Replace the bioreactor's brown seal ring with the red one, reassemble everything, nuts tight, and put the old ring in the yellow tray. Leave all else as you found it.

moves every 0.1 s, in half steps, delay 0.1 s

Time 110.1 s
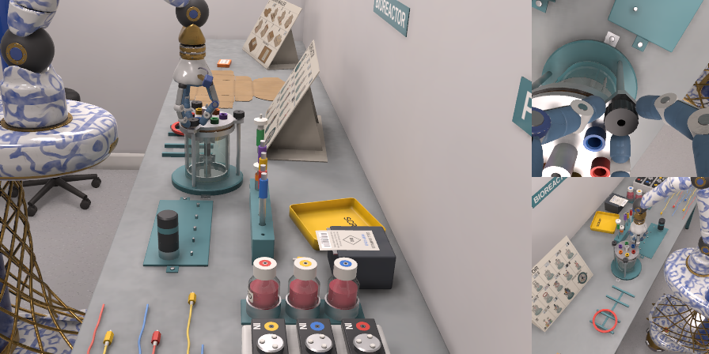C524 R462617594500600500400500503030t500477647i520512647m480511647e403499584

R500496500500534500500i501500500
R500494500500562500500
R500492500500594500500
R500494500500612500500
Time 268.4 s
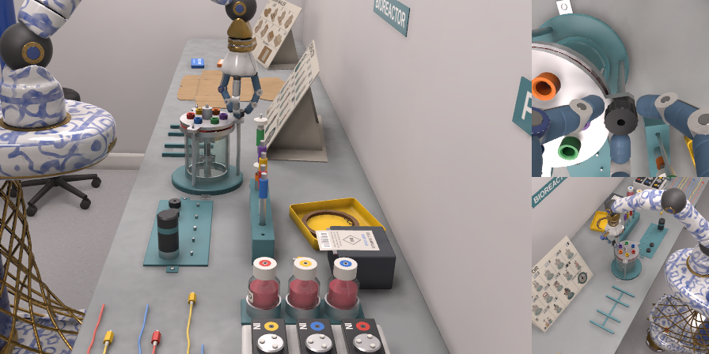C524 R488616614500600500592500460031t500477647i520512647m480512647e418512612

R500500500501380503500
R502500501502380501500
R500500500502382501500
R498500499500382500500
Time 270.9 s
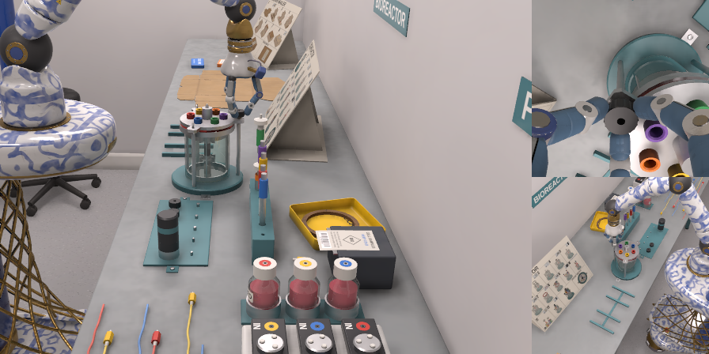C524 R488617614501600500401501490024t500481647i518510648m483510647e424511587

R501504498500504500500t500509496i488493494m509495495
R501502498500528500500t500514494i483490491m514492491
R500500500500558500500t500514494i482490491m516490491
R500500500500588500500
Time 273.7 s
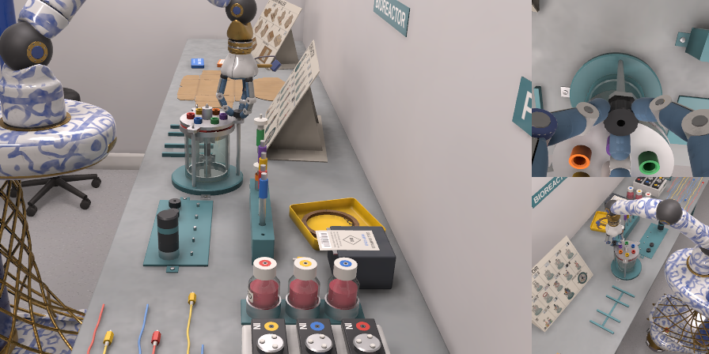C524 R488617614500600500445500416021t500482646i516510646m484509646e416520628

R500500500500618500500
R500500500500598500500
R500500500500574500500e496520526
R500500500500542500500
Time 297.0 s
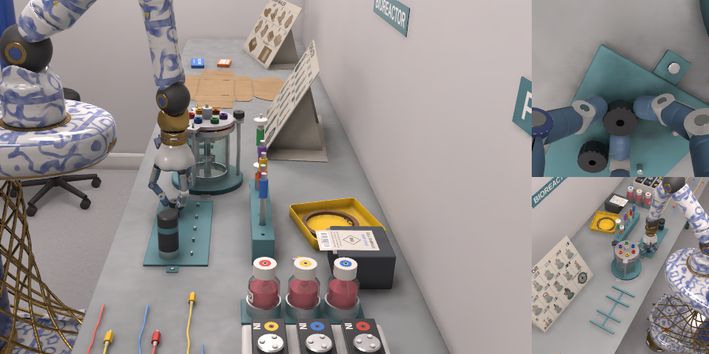C524 R454659568500600500600500504024t500480647i518510647m483510647e431519579

Rt500503499i496498498m505498498
Rt500507496i490495494m511494494
Rt500512494i484491491m516490490
Rt500513494i483491491m517490490
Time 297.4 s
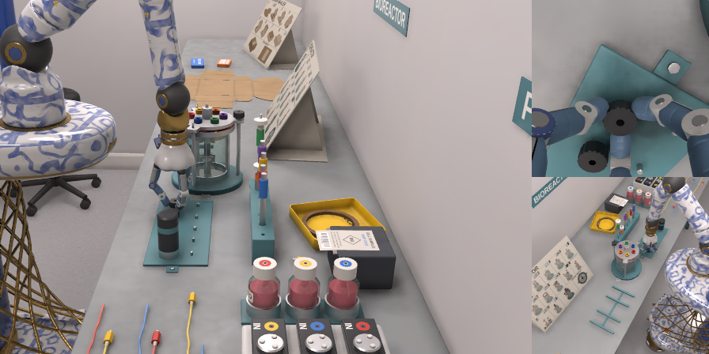C524 R454659568500600500600500504021t500481646i517509646m484509647e431519579

hold
Rm516491491
hold
Rm515490491
R500496500500496500500
R499474502500478500500
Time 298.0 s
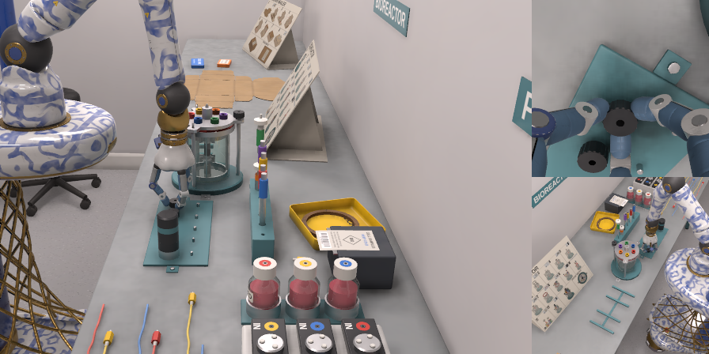C524 R454659568500600500600500504021t500481646i516509646m485509647e431519579

R498446503500454500500e462460517
R498420511500424500500e439442520
R499402521502400501500e421436515
R501396529502390501500
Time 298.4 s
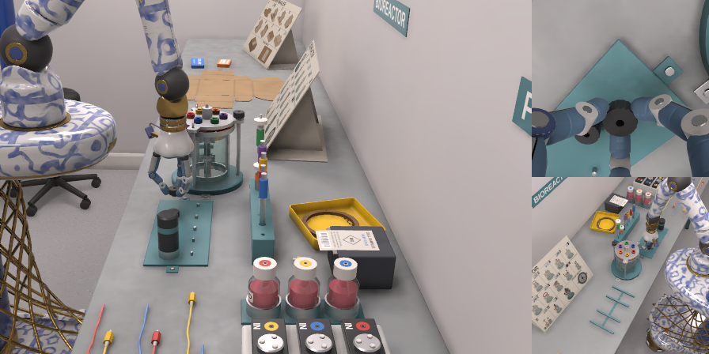C524 R453646570500600500590500544021t500481646i516509646m484509647e419508582

R501398538500386500500
R502402548499386502500
R504406556499386502500
R504414568501384503500
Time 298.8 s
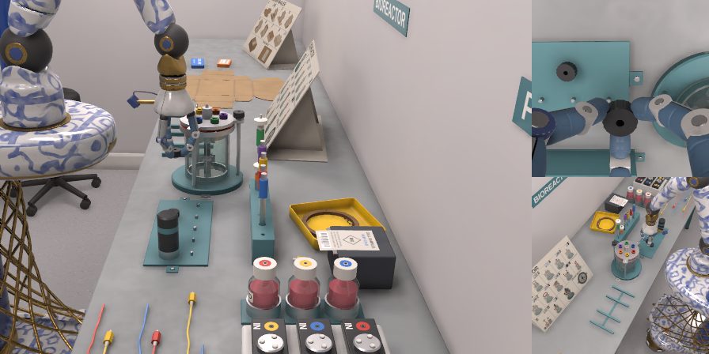C524 R453625578501600499528501596021t500481646i516509646m484509647e400498584

R505422578502384501500
R509434587502386501500
R508446596501386503500
R509460601501386503500
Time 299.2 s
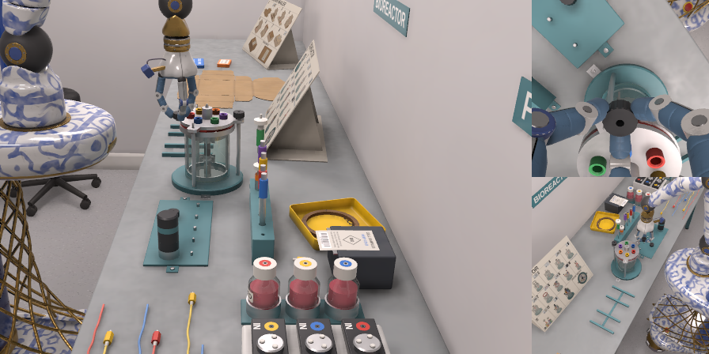C524 R454609595501600499446501584021t500481646i516509646m484509647e391495587

R511472607502386501500
R512486608502386501500
R513500606502388501500
R515518595503394502500
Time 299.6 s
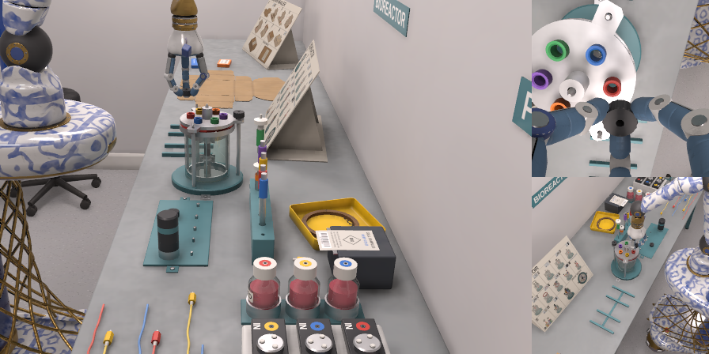C524 R456604618500600499401500516021t500481646i516509646m484509647e396496590

R511532579503406502500
R506538548503432499500
R503534518503460499500
R501520503503482499500
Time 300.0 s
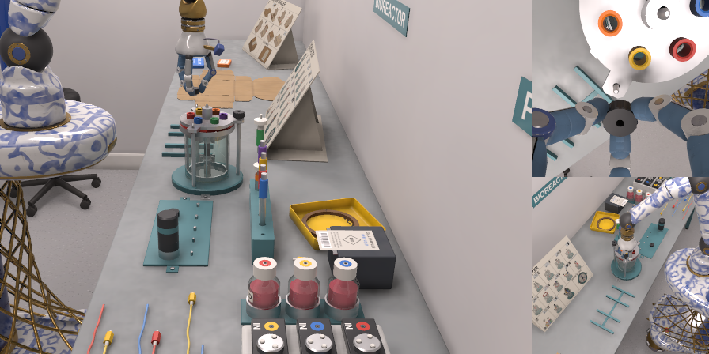C524 R458611632500600500410500457021t500481646i516509646m484509647e406500592

hold
hold
hold
hold
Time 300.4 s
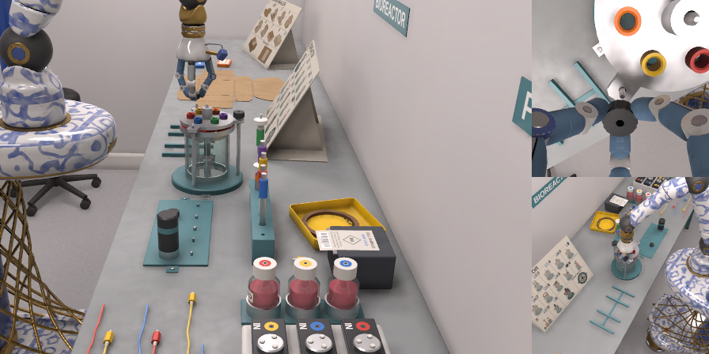C524 R458612632500600501412500453021t500481646i516509646m484509647e406501592

hold
hold
R499500497
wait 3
R503500499
R505502499
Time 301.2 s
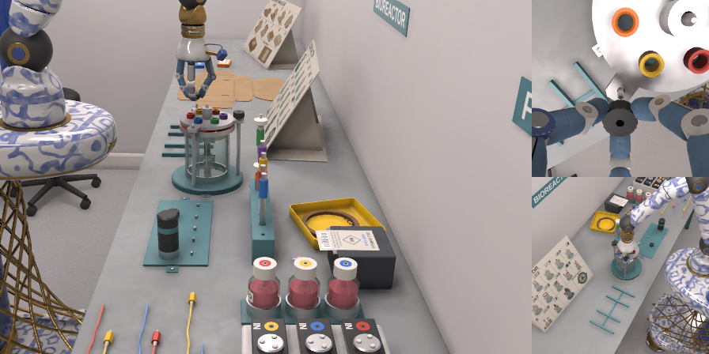C524 R458612632500600501412500453021t500481646i516509646m484509647e406501592

R508506495
R508506495498498499500
R505506496
R502508497
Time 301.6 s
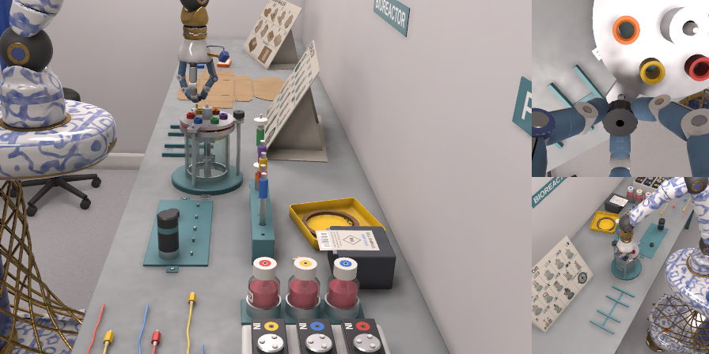C524 R459613631500600500412500452021t500481646i516509646m484509647e408501592

R501510498
R500510500
R500510500e511506493
R500510500e513506489
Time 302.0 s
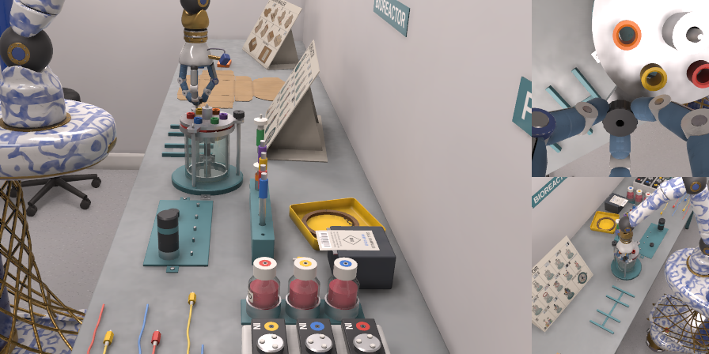C524 R459616631500600500412500452021t500481646i516509646m484509647e410502591

R500508500
hold
hold
R500500500502526501500
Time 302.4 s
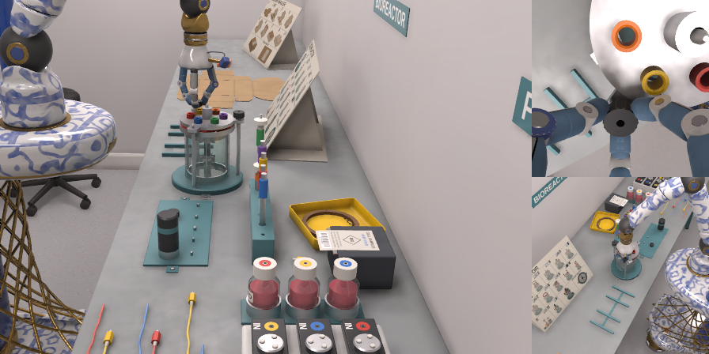C524 R459617631500600500412500452021t500481646i516509646m484509647e411503591

R500500500500558500500
R500500500500588500500t500512494m514489491
R500500500500610500500
R500500500500620500500
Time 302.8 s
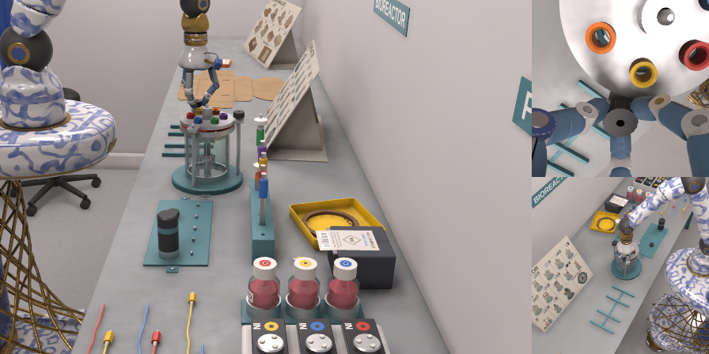C524 R460617631500600501400500498021t500481646i517509646m485509646e409502594

R500500500498622499500
R500500500498620499500
R500500500500620500500
R500500500500620500500
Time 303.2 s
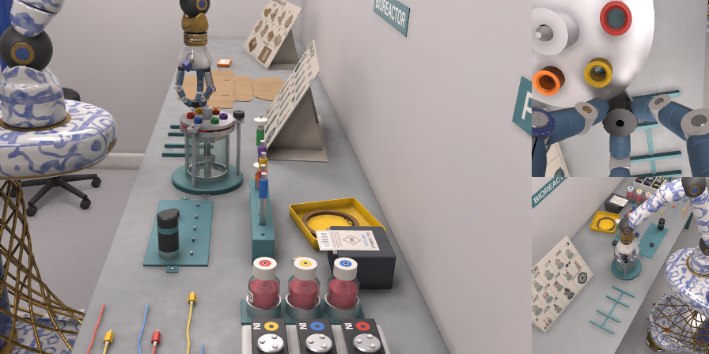C524 R460617631501600500436500577021t500481646i516509646m484509646e407501598

R500500500498622499500
R500500500498622499500
R500500500500622500500
R500500500500622500500
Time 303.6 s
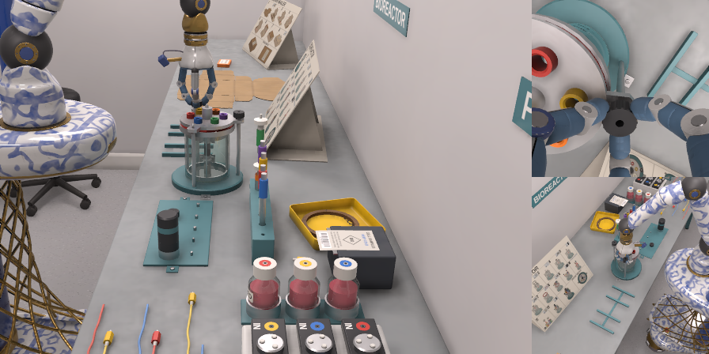C524 R460617631501600499519500598021t500481646i516508646m484508646e405501602

R500500500500620500500
R499500502498620499500e489500526
R499500502498622499500
R499500502499622497500
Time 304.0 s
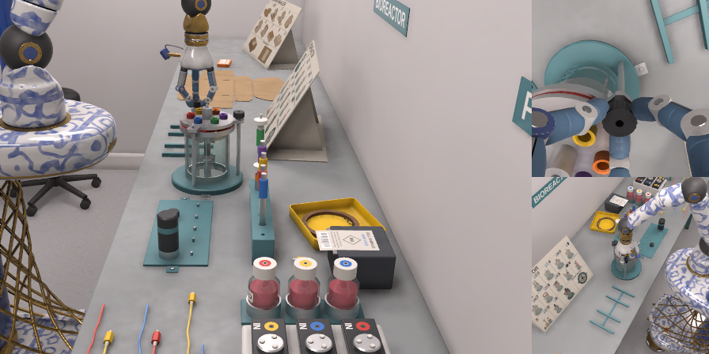C524 R460617631500600499588501547021t500481646i516509646m484508646e403502607

R498500499501622498500
R500500500500622500500
R499500502500620500500
R499500502498620499500
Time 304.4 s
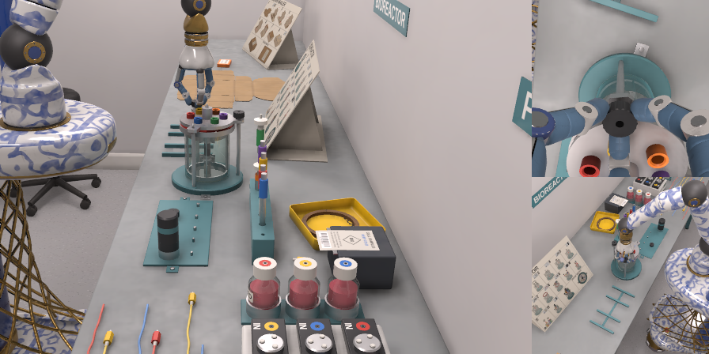C524 R460617631499600500592501460021t500481646i515509646m483508647e401502611

R499500502498622499500
R499500502498622499500
R499500502499622497500e485506528
R499500502499620497500
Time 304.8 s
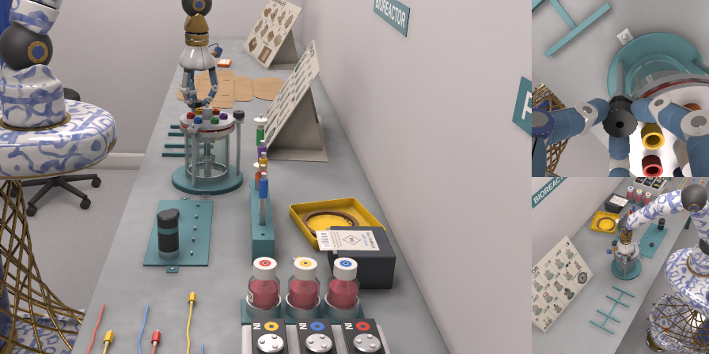C524 R460617631499600500526500404021t500482646i515509646m483509647e399503616

R499500502500620500500
R499500502500620500500
R499500502498618499500
R499500502498600499500
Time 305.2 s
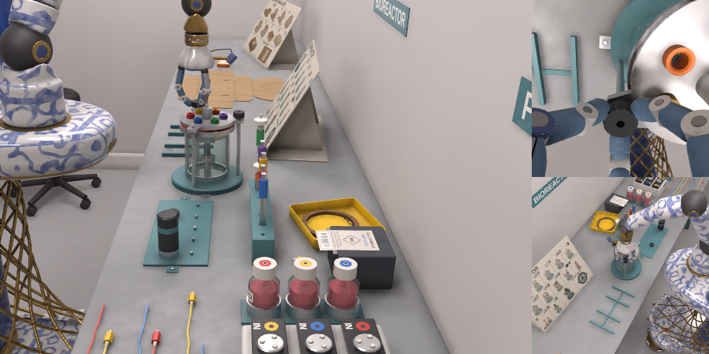C524 R460617631500600501442500418021t500482646i516509646m484509646e396505622

R499500502500576500500
R500500500500542500500
hold
hold
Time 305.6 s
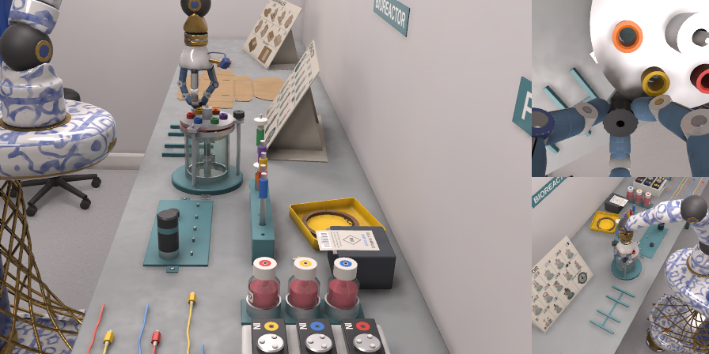C524 R460617631500600501412500453021t500482646i516509646m484509646e395506625

R499500502500500500500t500509496i488493494m512492494
Rt500503499i496498498m504497498
R499498502t500499500i501500500m499500500
Rt500499500i501501500m499500500
Rt500498500i501501500m498501500
R500500500t500498500i501501500m498501500
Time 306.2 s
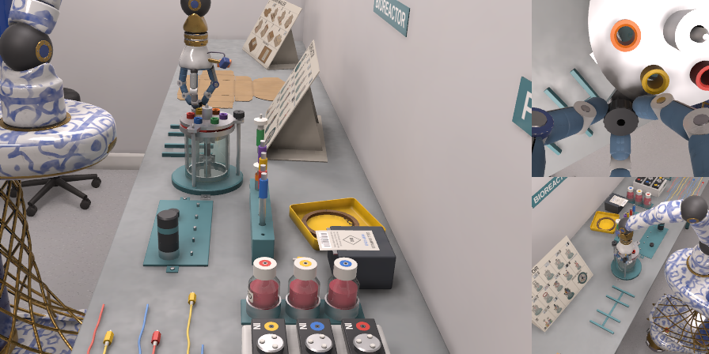C524 R459617631500600500412500453026t500479646i519510647m482510647e395505624

Rm498501500
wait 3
R500498500500496500500i501501500m499501500
R500496500500478500500t500499500m498501500
R500494500500454500500
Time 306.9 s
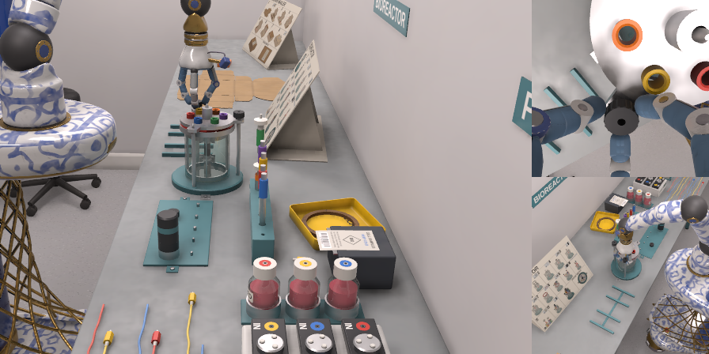C524 R459617631500600500415500447029t500478646i520511647m480511647e395505624

R500494500500422500500
R500494500500396500500t500499500
R500496500502382501500
R501498498502380501500
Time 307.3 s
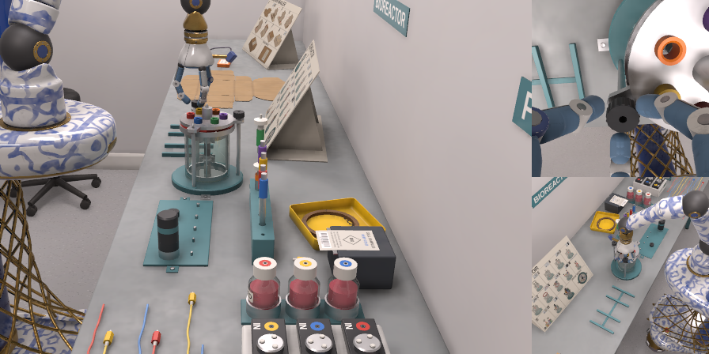C524 R459616632500600500469500405031t500476646i520512647m479512647e397503618

R501500498502380501500e510496480
R500500500500380500500
R499500502500380500500
R500498500501380503500
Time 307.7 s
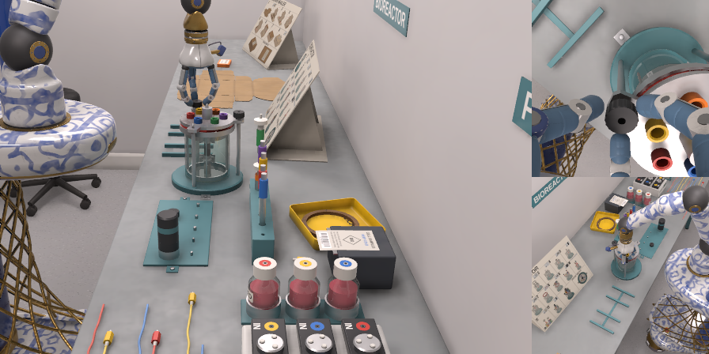C524 R460616632500600500554500416031t500476646i520512647m479512647e399502614

R499498497501380503500
R500500500502380501500
R500500500500380500500
R500500500500382500500
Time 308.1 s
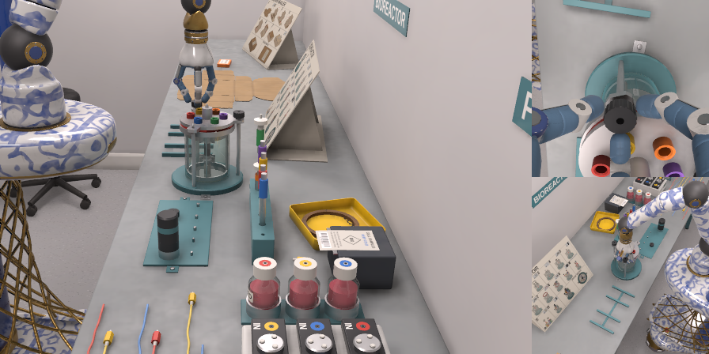C524 R460616631500600499599500488031t500476646i520512647m479512647e401501609

R500500500502382501500
R500500500501380503500
R500500500499380502500
R500500500500380500500
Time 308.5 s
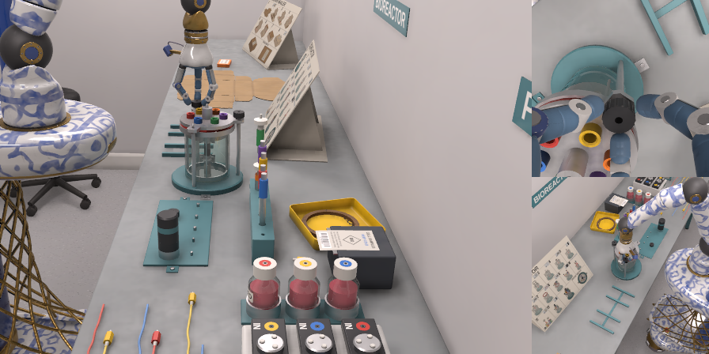C524 R460616631500600499573501569031t500476646i520512647m479512647e403501605

R498500499502380501500
R498500499502380501500
R500500500500380500500e505500487
R500498500500380500500
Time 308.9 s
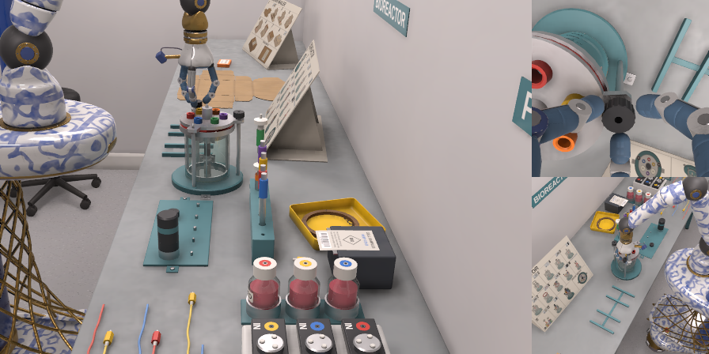C524 R460616631501600500493500600031t500476646i520512647m479512647e405501601

R500498500499380502500
R501500498499380502500
R500500500502380501500
R500500500502380501500
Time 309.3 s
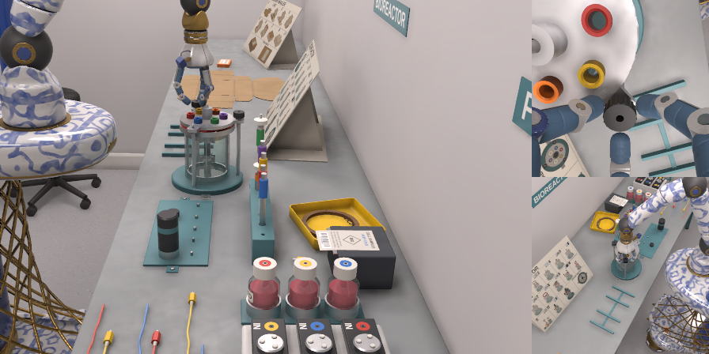C524 R459616631500600500418500557031t500476646i520512647m479512647e407501597

R500500500500380500500
R500500500500384500500
R498500499502402501500
R499500497502426501500e503502490
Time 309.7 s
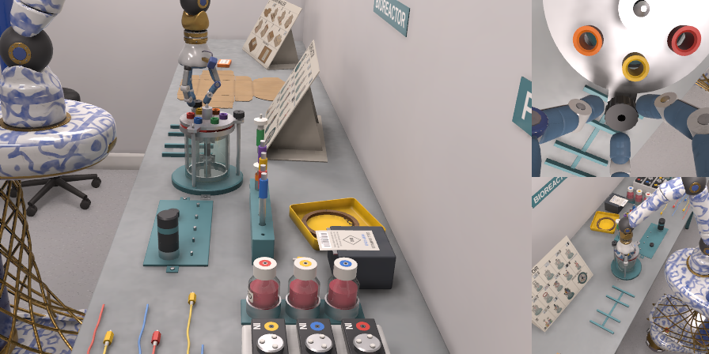C524 R459616631500600500402500479031t500476646i520512647m479512647e409502592

R500500500500458500500
hold
R500498500
hold
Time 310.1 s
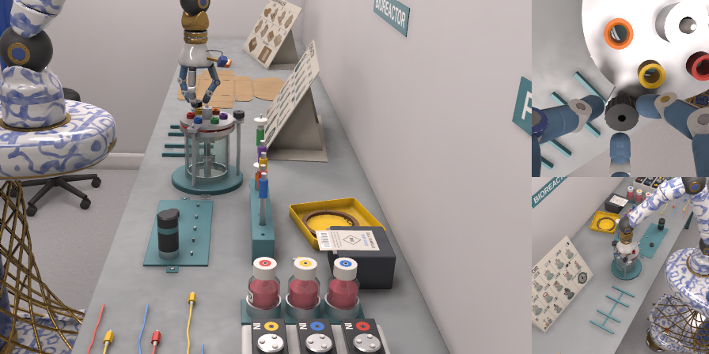C524 R459616631500600500408500461031t500476646i520512647m479512647e409502592

Rt500502500i497498499m503499500
R500502500t500504500i495497499m505498500
R501506498t500504500i495497500
R501508498t500504500i500501500m505497500
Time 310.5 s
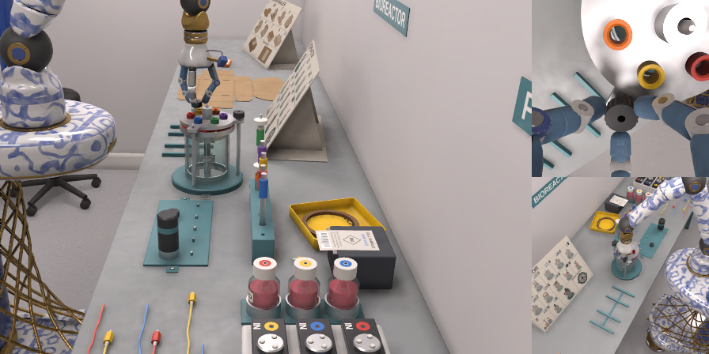C524 R460616631500600500408500462025t500479646i518510647m483510647e409502592

R500506500t500504500i501501500m505497500
R500504500t500502499i495497498m504497498
R501502498500504500500t500506497i488493495m509494495
R501502498500528500500t500511495i482490491m515491491
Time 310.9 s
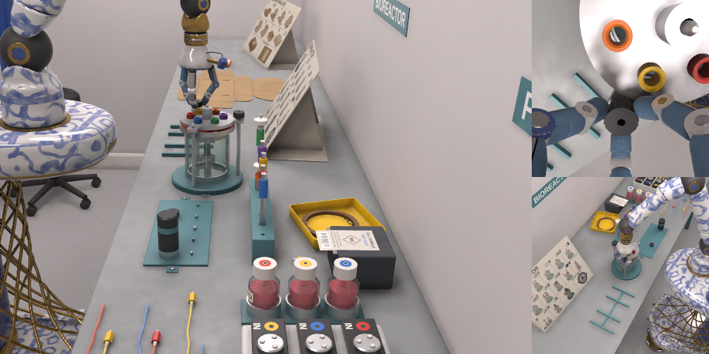C524 R460617631500600500407500463022t500481646i517510646m484509647e410503592

R501500498500556500500t500512494i483490491m517491490
R500500500500586500500
R500500500500610500500
R500500500498620499500t500511495
